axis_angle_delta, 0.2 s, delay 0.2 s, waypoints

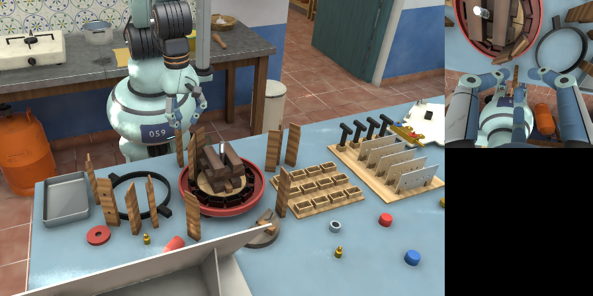R 368 7 208, 2 3 -100, -32 -95 -4, 33, tips 0 -24 146, 22 12 146, -21 12 147. Base. Camera 1129 -180 687, -75 29 -59, 36 93 1

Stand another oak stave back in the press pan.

position: -7.5 -0.3 -3.1; rotation: 0.05 0.01 1.00 17.4; gripper: 3.3; thumb: 0.0 0.1 0.0; index: 0.0 0.0 0.0; middle: 0.0 0.0 0.0
base: -0.1 0.0 0.0
